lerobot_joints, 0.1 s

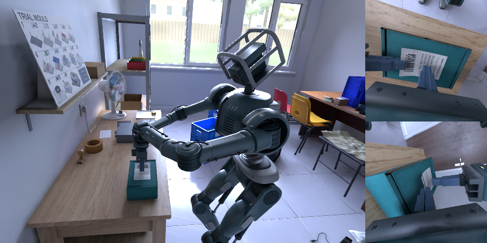R joints 51 38 -67 79 -50 51 -172, 511 -54 89, 4 93 -37, 3 37 93, 0. L joints 79 10 -86 72 79 -89 60, 513 8 100, 1 1 -100, 3 100 1, 0. Torso joints 358. Base. Camera 512 865 703, -19 -90 -38, -98 19 6
{"right_j1.pos": 51.3, "right_j2.pos": 38.4, "right_j3.pos": -67.0, "right_j4.pos": 78.7, "right_j5.pos": -50.0, "right_j6.pos": 50.8, "right_j7.pos": -172.1, "right_grip.pos": 0, "left_j1.pos": 79.2, "left_j2.pos": 9.9, "left_j3.pos": -85.8, "left_j4.pos": 72.3, "left_j5.pos": 78.6, "left_j6.pos": -89.0, "left_j7.pos": 60.4, "left_grip.pos": 0, "t1.pos": 358.5, "forward.pos": 0.0, "left.pos": 0.0, "turn_left.pos": 0.0}

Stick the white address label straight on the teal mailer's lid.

{"right_j1.pos": 51.4, "right_j2.pos": 38.5, "right_j3.pos": -67.0, "right_j4.pos": 78.8, "right_j5.pos": -50.0, "right_j6.pos": 50.8, "right_j7.pos": -172.1, "right_grip.pos": 0, "left_j1.pos": 77.3, "left_j2.pos": 9.0, "left_j3.pos": -86.5, "left_j4.pos": 70.9, "left_j5.pos": 77.0, "left_j6.pos": -87.1, "left_j7.pos": 60.1, "left_grip.pos": 0, "t1.pos": 358.5, "forward.pos": 0.1, "left.pos": 0.0, "turn_left.pos": 0.0}
